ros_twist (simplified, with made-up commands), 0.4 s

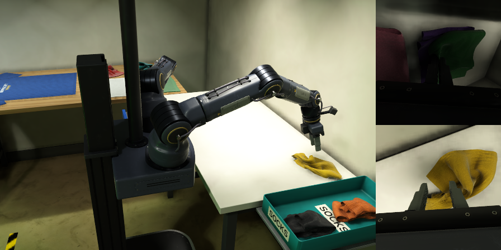R 712 -98 879, 29 -7 -96, -24 -97 0, 39. L 135 533 637, 0 -55 -84, 0 -84 55, 3. Base. Camera -147 -1109 1568, 25 86 -44, 96 -28 1

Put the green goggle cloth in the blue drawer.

right_twist: {linear: {x: 0.000, y: 0.000, z: 0.000}, angular: {x: 0.00, y: 0.00, z: 0.00}}
right_gripper: {position: 0.039}
left_twist: {linear: {x: 0.000, y: 0.010, z: 0.001}, angular: {x: 0.00, y: 0.00, z: 0.00}}
left_gripper: {position: 0.016}
cmd_vel: {linear: {x: 0.000, y: 0.000}, angular: {z: 0.000}}
